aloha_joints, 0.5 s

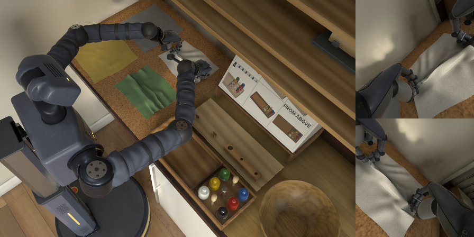R joints 79 0 -88 55 -131 55 -131, 695 88 16, 8 3 -100, 95 29 8, 0, tips 16 42 122, 23 56 125, 6 54 124, -10 43 56, -22 42 51. L joints 65 46 -67 82 50 -57 35, 682 281 14, 7 0 -100, -100 5 -7, 1, tips 16 -42 121, 23 -58 124, 6 -58 123, -10 -43 56, -22 -42 51. Torso joints 700. Base. Camera 67 -691 1332, 27 42 -87, 84 -55 0
[1.135, 0.803, -1.164, 1.430, 0.872, -0.999, 0.616, 0.01, 0.016, -0.042, 0.121, 0.023, -0.058, 0.124, 0.006, -0.058, 0.123, -0.010, -0.043, 0.056, -0.022, -0.042, 0.051, 1.378, 0.001, -1.530, 0.965, -2.280, 0.955, -2.278, 0.00, 0.016, 0.042, 0.122, 0.023, 0.056, 0.125, 0.006, 0.054, 0.124, -0.010, 0.043, 0.056, -0.022, 0.042, 0.051, 0.700, 0.000, 0.000, 0.000]

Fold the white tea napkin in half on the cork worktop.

[1.130, 0.799, -1.162, 1.418, 0.869, -0.980, 0.610, 0.00, 0.017, -0.052, 0.119, 0.022, -0.050, 0.123, 0.006, -0.050, 0.122, -0.010, -0.043, 0.056, -0.022, -0.041, 0.051, 1.374, -0.001, -1.531, 0.952, -2.279, 0.946, -2.285, 0.00, 0.016, 0.052, 0.118, 0.022, 0.050, 0.122, 0.006, 0.048, 0.121, -0.010, 0.042, 0.056, -0.021, 0.041, 0.052, 0.700, 0.000, 0.000, 0.000]
